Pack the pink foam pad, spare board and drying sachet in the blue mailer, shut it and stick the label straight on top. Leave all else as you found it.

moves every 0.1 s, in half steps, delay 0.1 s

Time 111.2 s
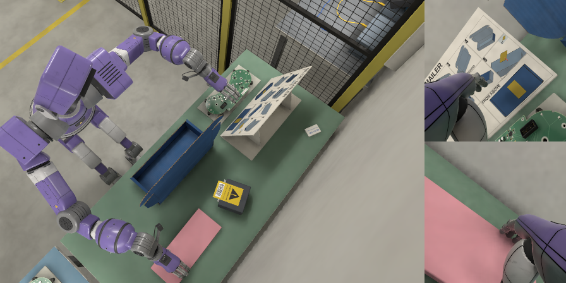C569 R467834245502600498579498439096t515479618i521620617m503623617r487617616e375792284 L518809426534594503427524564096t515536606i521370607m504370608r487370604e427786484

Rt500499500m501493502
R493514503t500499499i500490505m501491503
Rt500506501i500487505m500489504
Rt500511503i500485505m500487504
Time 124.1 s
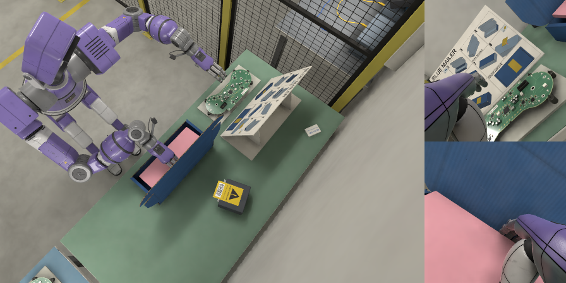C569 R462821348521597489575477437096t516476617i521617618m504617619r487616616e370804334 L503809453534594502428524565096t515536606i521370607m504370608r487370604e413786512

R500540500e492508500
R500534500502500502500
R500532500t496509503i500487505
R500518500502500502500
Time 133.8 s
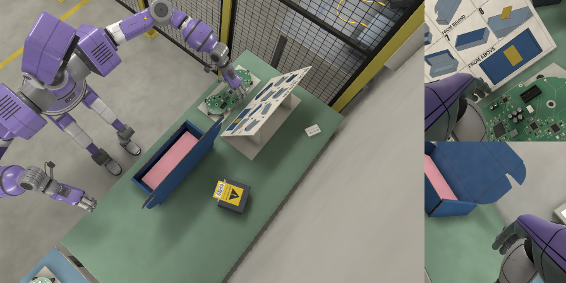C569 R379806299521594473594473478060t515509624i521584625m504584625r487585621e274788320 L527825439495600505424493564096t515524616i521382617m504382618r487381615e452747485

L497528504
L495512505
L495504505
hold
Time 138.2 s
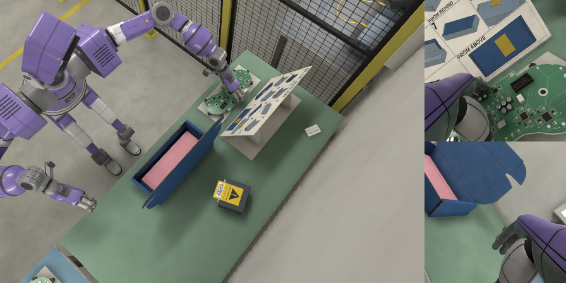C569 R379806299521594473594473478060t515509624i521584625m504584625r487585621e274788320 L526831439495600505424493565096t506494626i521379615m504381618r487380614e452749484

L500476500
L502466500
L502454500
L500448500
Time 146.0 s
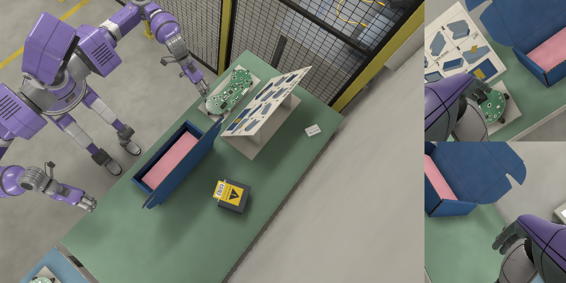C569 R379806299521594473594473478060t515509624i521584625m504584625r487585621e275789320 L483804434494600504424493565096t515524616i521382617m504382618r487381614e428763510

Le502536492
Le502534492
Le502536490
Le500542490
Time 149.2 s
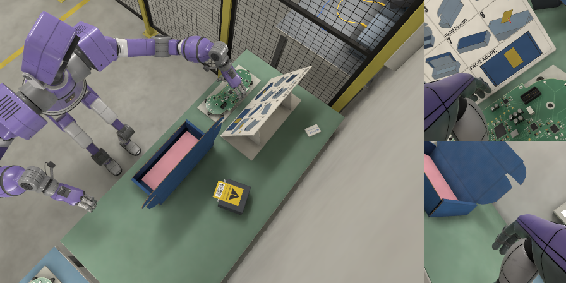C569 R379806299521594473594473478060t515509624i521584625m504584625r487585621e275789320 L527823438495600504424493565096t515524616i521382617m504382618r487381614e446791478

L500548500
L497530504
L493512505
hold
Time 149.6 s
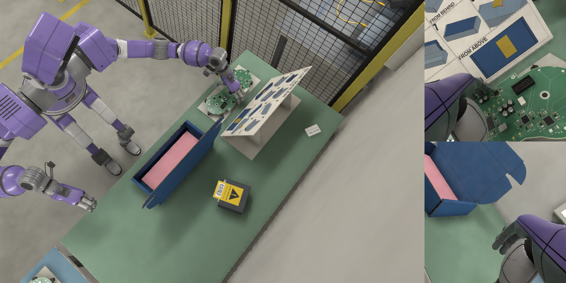C569 R379806299521594473594473478060t515509624i521584625m504584625r487585621e275789320 L527831438495600504424493565096t515524616i521382617m504382618r487381614e444795477

L498500502
Li500502501
hold
L500500502t492500500
Lt489492503
Lt491484506
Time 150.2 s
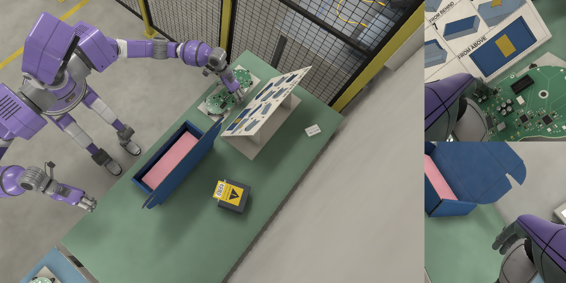C569 R379806299521594473594473478060t515509624i521584625m504584625r487585621e275789320 L526832439495600504424493565096t510524616i521381616m504382618r487381614e443795478

Lt494487504
Lt498484504
Lt500486503
Lt501490503
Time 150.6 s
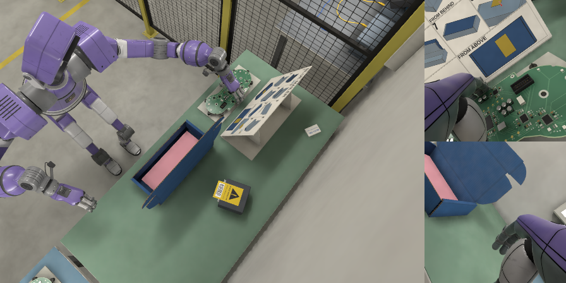C569 R379806299521594473594473478060t515509624i521584625m504584625r487585621e274789320 L526832439495600504424493565096t503505622i521381616m504382618r487381614e443795478

Lt501495502
Lt500497501
hold
Lt500497500
Lt501504499
Lt501508498
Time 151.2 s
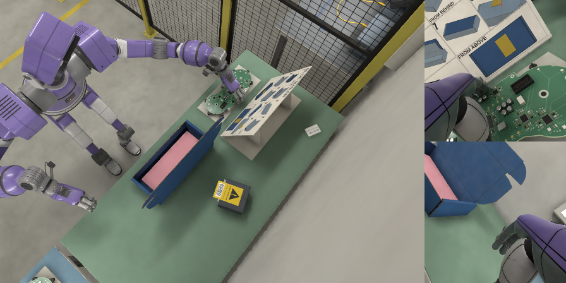C569 R379806299521594473594473478060t515509624i521584625m504584625r487585621e275789320 L526832439495600504424493565096t503497625i521381616m504382618r487381614e443795478

Lt499510497
Lt499502499
Lt501487503
Lt501485503
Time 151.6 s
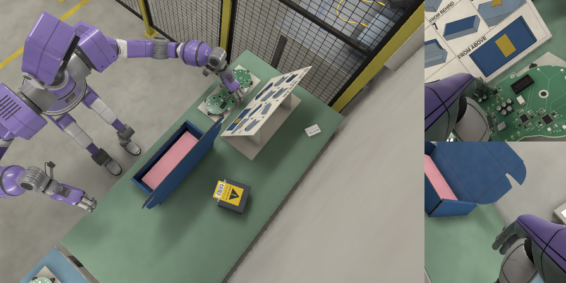C569 R379806299521594473594473478060t515509624i521584625m504584625r487585621e275789320 L526832439495600504424493565096t503505622i521381616m504382618r487381614e443795478

hold
Lt501497501
Lt501499500
hold
Lt500498500
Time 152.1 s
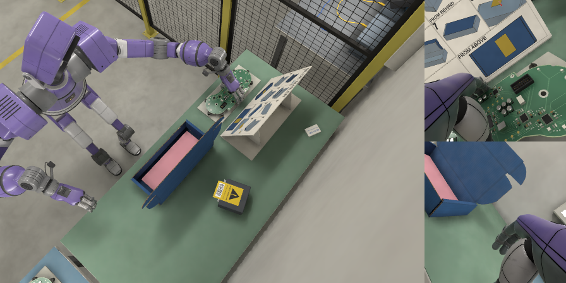C569 R379806299521594473594473478060t515509624i521584625m504584625r487585621e275789320 L526832439495600504424493565096t505496625i521380616m504382618r487381614e443795478

hold
hold
Lt499508498
Lt499504499
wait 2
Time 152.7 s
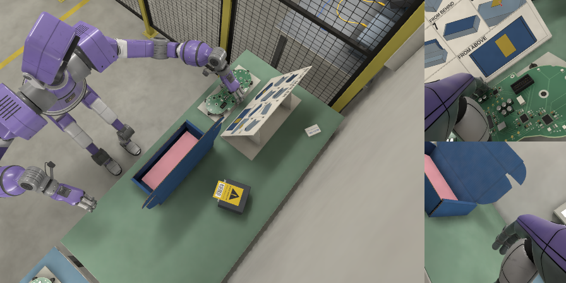C569 R379806299521594473594473478060t515509624i521584625m504584625r487585621e274789320 L526832439495600504424493565096t503500624i521381616m504382618r487381614e443795478

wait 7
L500494500
L500486500
L500474500
L500464500
L500456502
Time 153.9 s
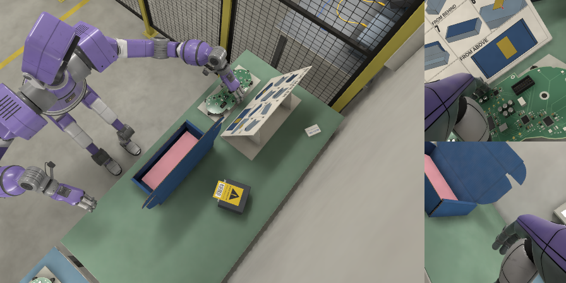C569 R379806299521594473594473478060t515509624i521584625m504584625r487585621e275789320 L526829439495600505424493565096t503500624i521381616m504382618r487381614e444794478

L498452500
L500468500
L500486500
hold
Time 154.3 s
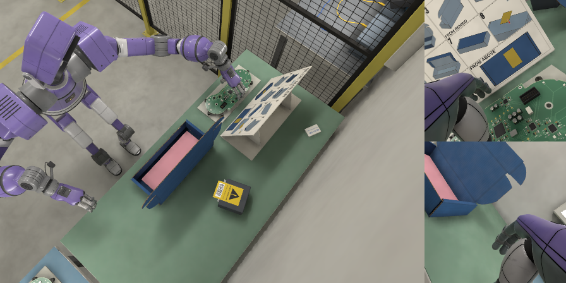C569 R379806299521594473594473478060t515509624i521584625m504584625r487585621e275789320 L526820439495600505424493565096t503500624i521383617m504382618r487381614e446791479

hold
Lt511522493
Lt510524492
L500504498
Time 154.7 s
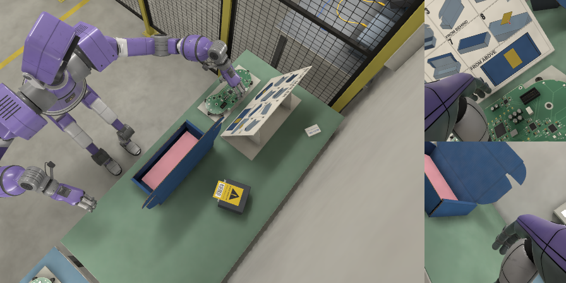C569 R379806299521594473594473478060t515509624i521584625m504584625r487585621e275789320 L526820439495600504424493565096t510512621i521383617m504382618r487381614e446791479

L502510498t503507497
L502522498
L502534498
L502538498
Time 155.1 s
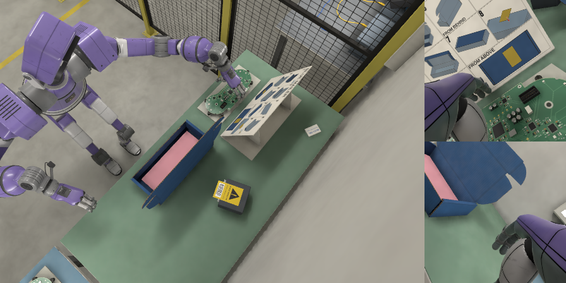C569 R379806299521594473594473478060t515509624i521584625m504584625r487585621e275789320 L526823439495600504424493565096t515524616i521383617m504382618r487381614e445792479

L502536498
L500532500
L498528502
L495516505
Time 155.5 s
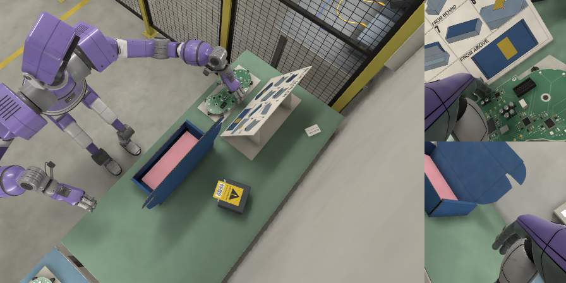C569 R379806299521594473594473478060t515509624i521584625m504584625r487585621e275789320 L526830438495600504424493565096t515524616i521383617m504382618r487381614e444794478

L495506505
L495500505
hold
hold
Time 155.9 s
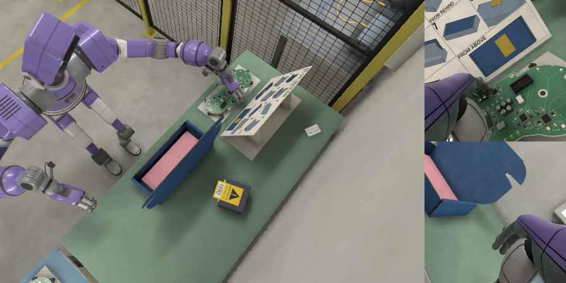C569 R379806299521594473594473478060t515509624i521584625m504584625r487585621e274789320 L526832439495600504424494565096t515524616i521380616m504381618r487381614e443795479

Li500504502r500501501
Lt492500500
Lt489493503
Lt491484506
Lt494487504
Lt498483505
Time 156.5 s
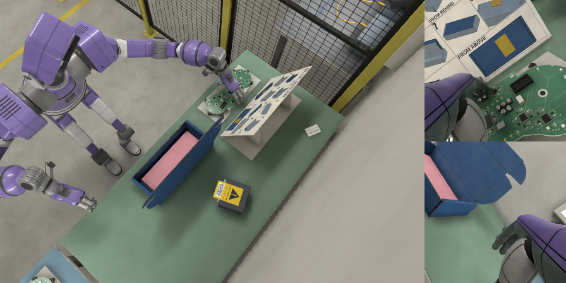C569 R379806299521594473594473478060t515509624i521584625m504584625r487585621e275789320 L526832439495600504424494565096t505517619i521380616m504381618r487380614e443795479

Lt500486503
hold
Lt501494501
hold
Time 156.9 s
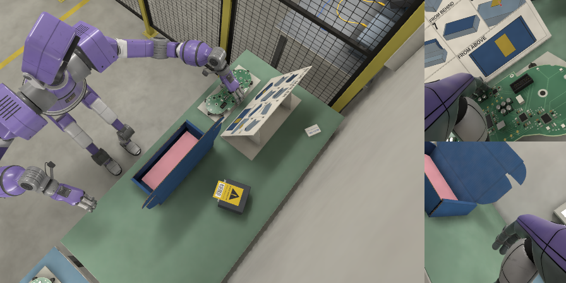C569 R379806299521594473594473478060t515509624i521584625m504584625r487585621e275789320 L526832439495600504424494565096t503499624i521380616m504381618r487380614e443795479

hold
Lt499508498
Lt500498500
Lt501493502
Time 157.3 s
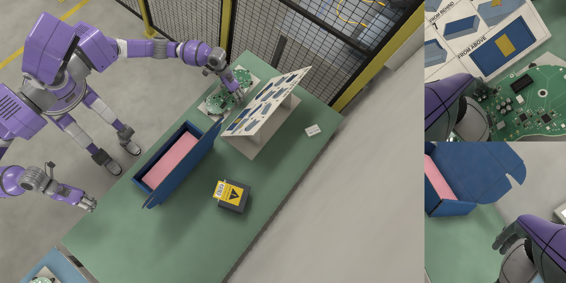C569 R379806299521594473594473478060t515509624i521584625m504584625r487585621e275789320 L526832439495600504424494565096t503500624i521380616m504381618r487380614e443795479

Lt501490502
Lt501493501
Lt501500500
Lt502504500
Lt501503500
Lr500501500
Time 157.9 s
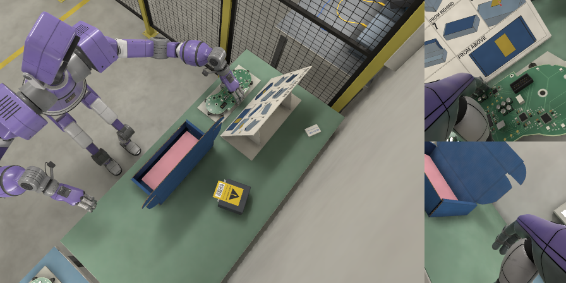C569 R379806299521594473594473478060t515509624i521584625m504584625r487585621e275789320 L526832439495600504424493565096t505497625i521379615m504381618r487380614e443795479

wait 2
Lt498507497
Lt499498500m500501501
Lt500488502
hold
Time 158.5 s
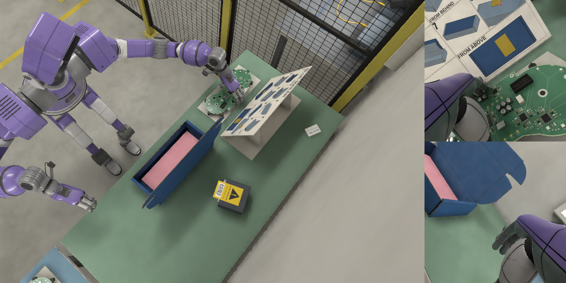C569 R379806299521594473594473478060t515509624i521584625m504584625r487585621e275789320 L526832439495600504424494565096t504499624i521379615m504381618r487380614e443795479

Lm500501500
Lt501495501
Lt501499500
hold
Lt501497500
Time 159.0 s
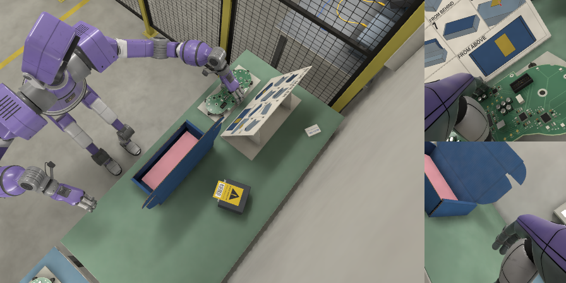C569 R379806299521594473594473478060t515509624i521584625m504584625r487585621e275789320 L526832439495600504424493565096t505495626i521379615m504381618r487380613e443795479

hold
Lt500498500
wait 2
L500492502
L498484502
L500472502
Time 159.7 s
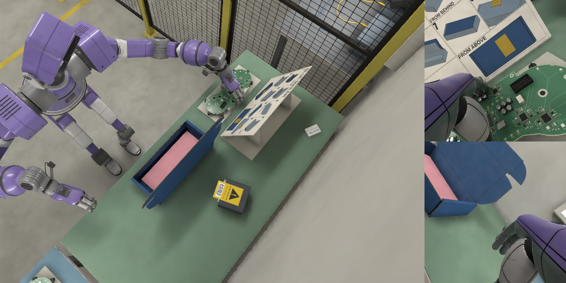C569 R379806299521594473594473478060t515509624i521584625m504584625r487585621e274789320 L526831439495600504424493565096t505495625i521379615m504381618r487380613e443795479

L500464502
L498454500
L498452500
L500468502
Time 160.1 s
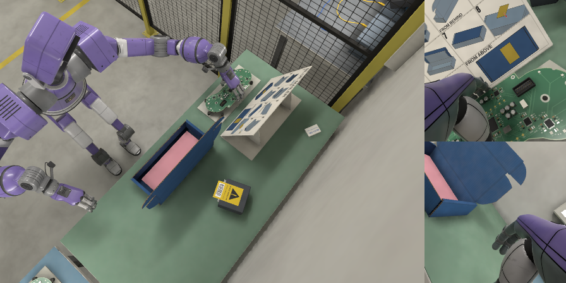C569 R379806299521594473594473478060t515509624i521584625m504584625r487585621e275789320 L525823439495600505424493565096t505493625i521382617m504382618r487381614e444793479

L500488500
hold
hold
hold
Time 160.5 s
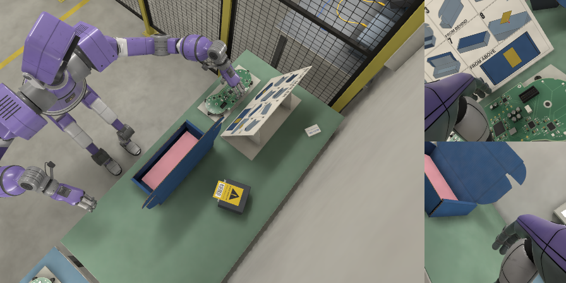C569 R379806299521594473594473478060t515509624i521584625m504584625r487585621e275789320 L525821439495600505424493565095t505493625i521383617m504382618r487381614e445791480

hold
hold
L500500498
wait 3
Lt509528493i500499500
Lt508531491
Li500499499
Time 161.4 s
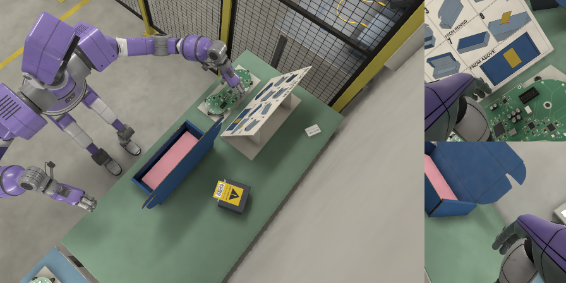C569 R379806299521594473594473478060t515509624i521584625m504584625r487585621e275789320 L525821439495600504424493565096t507499625i521383617m504382618r487381614e445791480

L502502500
L504514499t502503498
L505528495
L505538495
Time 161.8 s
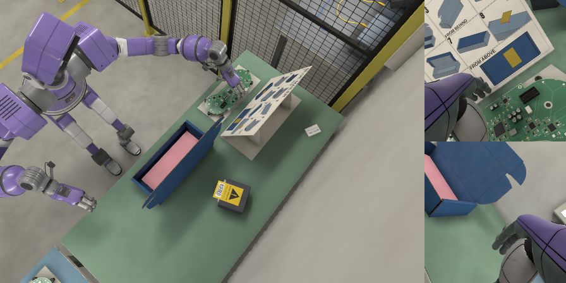C569 R379806299521594473594473478060t515509624i521584625m504584625r487585621e275789320 L526821439495600504424493565096t514523617i521382617m504382618r487381614e445791479

L505540495
L502538498
L500534500500502500500
L495520505
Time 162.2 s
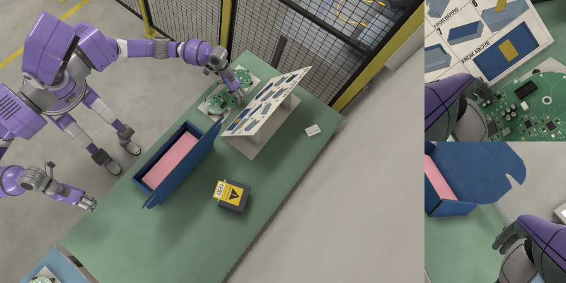C569 R379806299521594473594473478060t515509624i521584625m504584625r487585621e275789320 L527829438495600504424493565096t515524616i521382616m504382618r487381614e445794477

L493506507
hold
hold
L500500502i500503502
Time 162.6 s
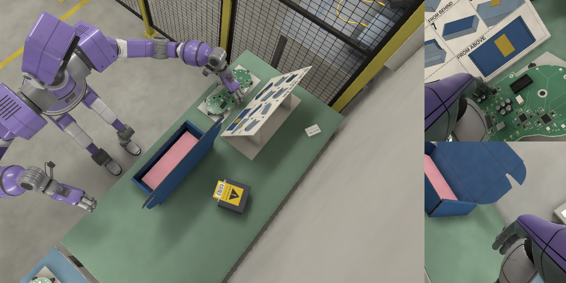C569 R379806299521594473594473478060t515509624i521584625m504584625r487585621e275789320 L526832439495600504425493565096t515524616i521380615m504382618r487381614e443795478

hold
Lt492501500
Lt491493504
Lt492484507
Lt493486504
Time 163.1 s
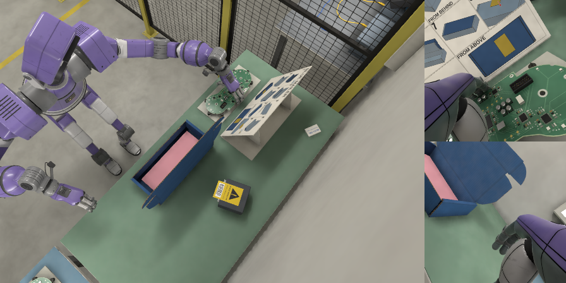C569 R379806299521594473594473478060t515509624i521584625m504584625r487585621e274789320 L526832439495600504425493565096t507521618i521380616m504382618r487381614e443795478

Lt497480504
Lt501472505
Lt503478504
Lt502488502
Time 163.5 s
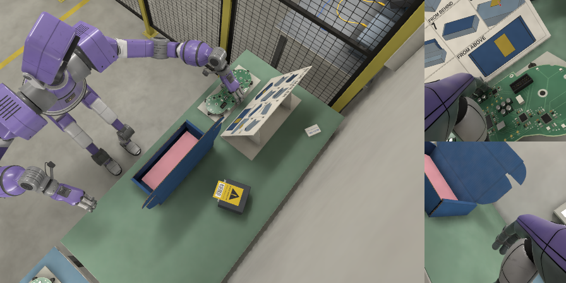C569 R379806299521594473594473478060t515509624i521584625m504584625r487585621e275789320 L526832439495600504425493565096t504495625i521380616m504382618r487381614e443795478

Lt498492501
Lt497494500
hold
Lt500493501
hold
Lt498508498
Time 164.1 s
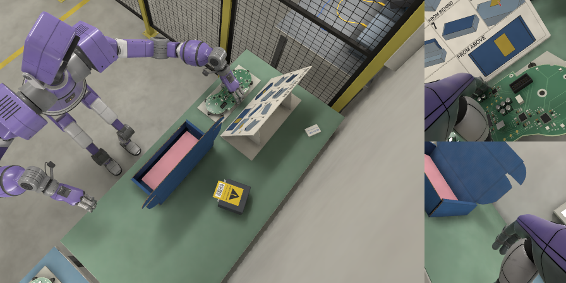C569 R379806299521594473594473478060t515509624i521584625m504584625r487585621e274789320 L526832439495600505424493565096t502495625i521379615m504381618r487380614e443795478

Lt500504498
hold
hold
hold
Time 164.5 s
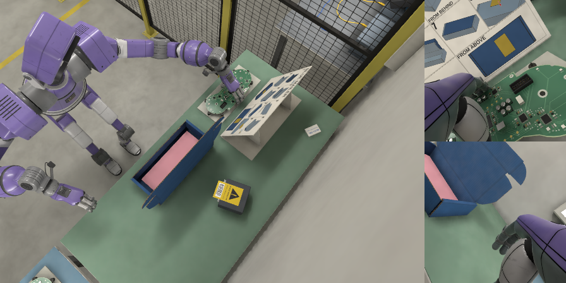C569 R379806299521594473594473478060t515509624i521584625m504584625r487585621e275789320 L526832439495600504425493565096t502499624i521380616m504382618r487381614e443795478

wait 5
Lt500504499i501505503m500504504r499504504
Lt502495501
Lt504476503i501505503m500505504r499504504
Li500505503m500505504r500506504
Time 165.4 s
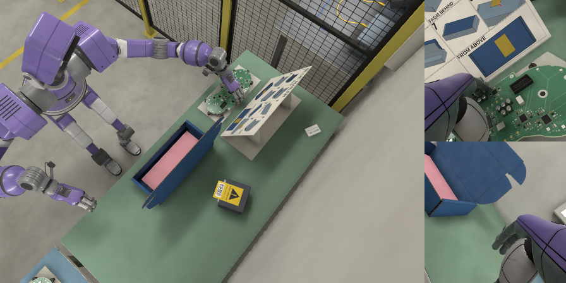C569 R379806299521594473594473478060t515509624i521584625m504584625r487585621e274789320 L526832439495600504425493565096t503501623i522381617m504384621r487382616e443795478

Lt504476502m500505504r501507504
Lt505476502i500505503r501509504
Lt506476502i500505503m500509504
Lt507476501r500509504
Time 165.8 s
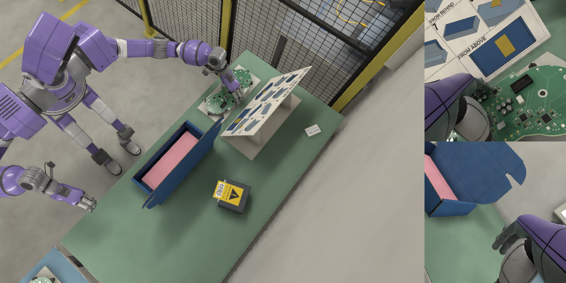C569 R379806299521594473594473478060t515509624i521584625m504584625r487585621e275789320 L526831439495600504425493565096t505494626i522379616m504383623r487381617e443795479

Lt508476502i500505503
Lt507475502
hold
hold
L498500498
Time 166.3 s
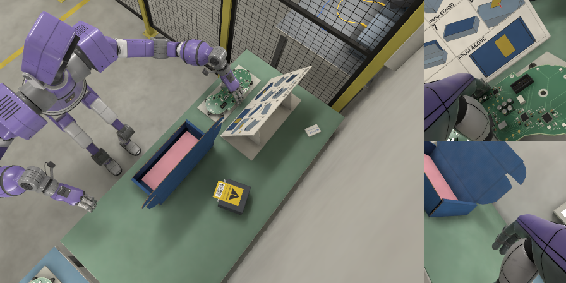C569 R379806299521594473594473478060t515509624i521584625m504584625r487585621e275789320 L526831439495600505425493566096t508495626i522379617m504382624r487381617e444795478

L498492498
L498484500
L500476500
L500466500
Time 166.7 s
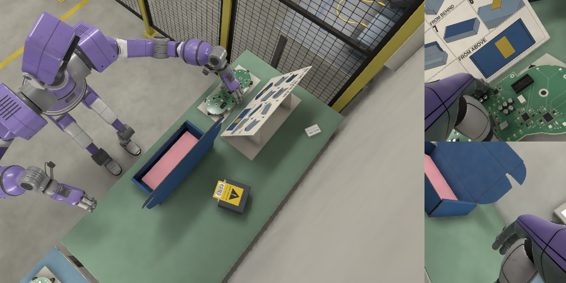C569 R379806299521594473594473478060t515509624i521584625m504584625r487585621e274789320 L526830439494600505425493566096t510494627i522379616m504382624r487382617e444794479

L500464502
L497480504t502497500
Lt503495500i500503502
Lt502495500m500505502
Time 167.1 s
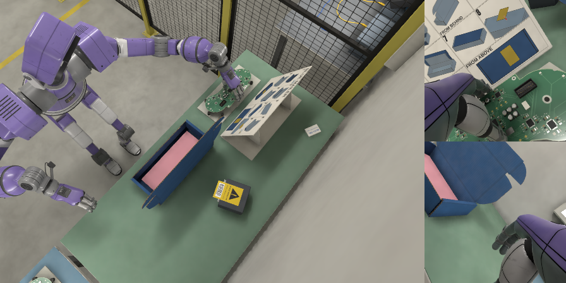C569 R379806299521594473594473478060t515509624i521584625m504584625r487585621e275789320 L526823438495600504425493566072t514472628i522383619m504387626r487386620e445792479

Li500504502m500506502
Lt496517500
Lt495526499m500506502
Lt495528498m500506502r500505502
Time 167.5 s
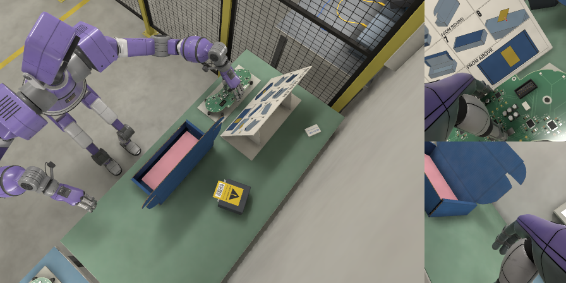C569 R379806299521594473594473478060t515509624i521584625m504584625r487585621e274789320 L526823438495600504425494566071t515472628i522384619m504388626r487386620e445792479

Lt496527495i500504502r500506502
Lt496527492
Lt497524491
Lt498517493i500504502r500505502
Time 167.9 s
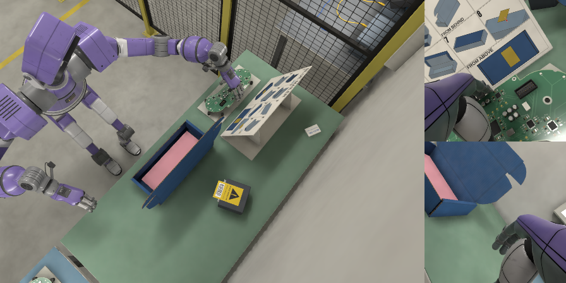C569 R379806299521594473594473478060t515509624i521584625m504584625r487585621e274789320 L526823438495600504425494566096t508509623i522384620m504389627r487387620e445792479

hold
Li500505502
hold
Lm500505502
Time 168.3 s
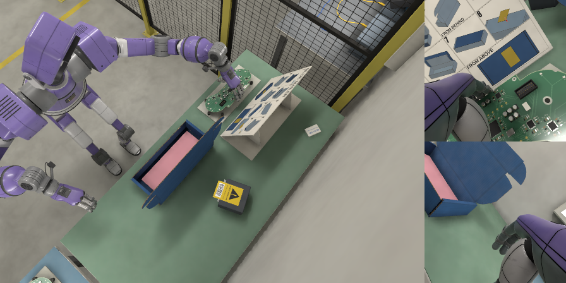C569 R379806299521594473594473478060t515509624i521584625m504584625r487585621e275789320 L526823438495600504425494566096t507523618i522385620m504389627r487387620e445792479

L497502505
Lr500505502
L497504505
L497514504
L499526504
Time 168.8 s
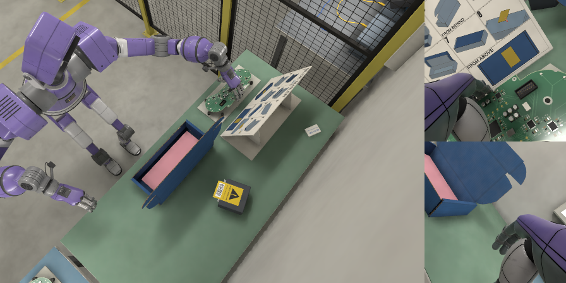C569 R379806299521594473594473478060t515509624i521584625m504584625r487585621e275789320 L526823438495600504425494566096t507524617i522385620m504389628r487388620e445792479

L499530504i500505503
L497530504
L497526504m500504502
L497522505
